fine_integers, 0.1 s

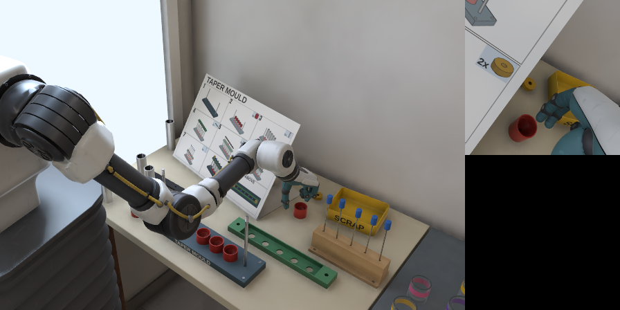R 573 -401 858, -1 1 -100, 91 -42 -1, 54, tips 15 12 124, 23 81 126, 7 81 126, -10 40 66, -21 39 60. Base. Camera -439 -762 1729, 72 40 -56, 50 -87 1
57309,-40094,85817,-26355,-16905,5,5360,1502,1241,12440,2323,8107,12578,674,8096,12567,-988,3993,6610,-2101,3908,5996,0,0,0

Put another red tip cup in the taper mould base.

60181,-40474,84487,-27081,-15854,23,5383,1514,1262,12441,2321,8073,12579,671,8054,12565,-1001,4030,6553,-2064,3910,5994,-1,-10,1
